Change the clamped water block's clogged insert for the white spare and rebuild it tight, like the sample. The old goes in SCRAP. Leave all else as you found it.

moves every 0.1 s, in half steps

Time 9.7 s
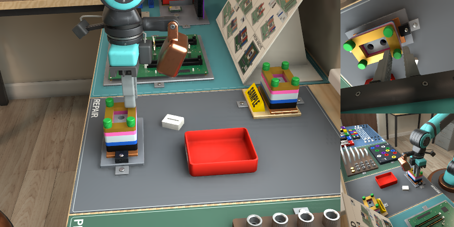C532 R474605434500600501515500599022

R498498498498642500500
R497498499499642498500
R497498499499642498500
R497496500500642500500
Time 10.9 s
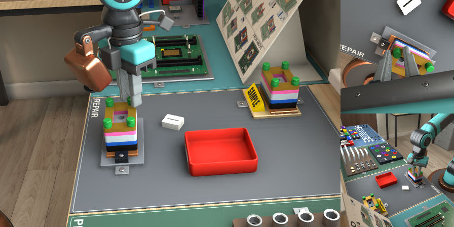C532 R473606434500600500567500426022

hold
hold
hold
R498496499500454500478
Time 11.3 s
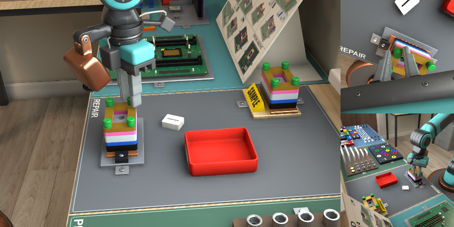C532 R473606434500600500566500425022

R498496499500408500500
R499498499500372500500
R497498500500362500500
R497498499500358500500
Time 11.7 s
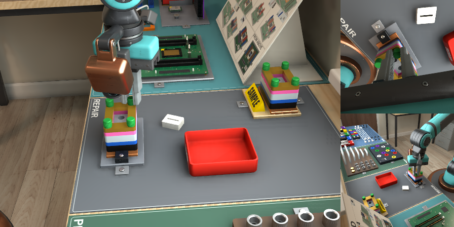C532 R474605434500600500597500474013

R498498499500358500500
R498498498500358500500
R496498499500358500500
R496498499500358500500
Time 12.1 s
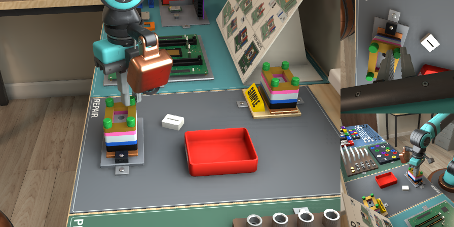C532 R474605434500600500579500561013

R496498500500356500500
R496498499500356500500
R497498499500356500500
R496498500500358500500
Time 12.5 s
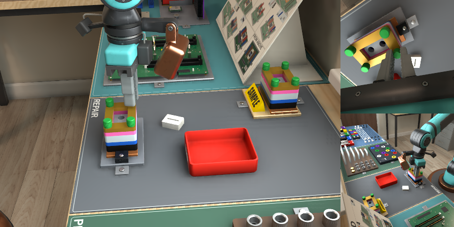C532 R474605434500600500508500600013

R496498499500358500500
R496498498500358500500
R496498499500358502500
R496498498499358502500
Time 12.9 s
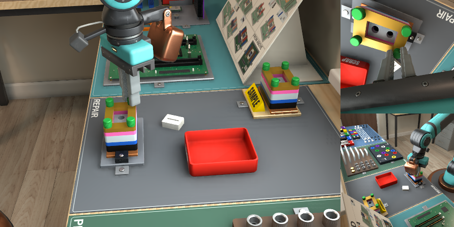C532 R474605434500600500433500574013

R497498498499358502500
R496498498501356501500
R496498498501356502500
R497498497501358502500
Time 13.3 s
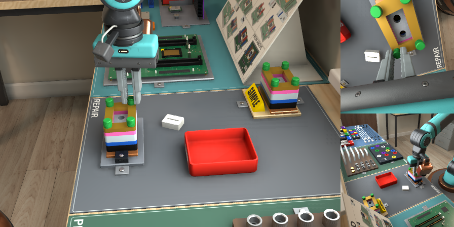C532 R474605434500600500400500501013

R498498498500358500500
R496498498500358500500
R497498497500358500500
R496498498500358500500
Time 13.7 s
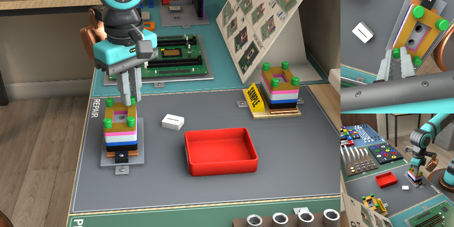C532 R474605434500600500431500428013

R497498497500364500500
R498498497500402500500
hold
R497498499498480501500
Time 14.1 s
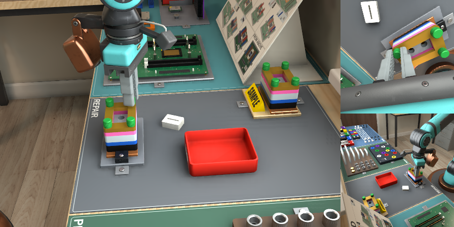C532 R474605434500600500476500403013

hold
hold
hold
R498498499500546500510
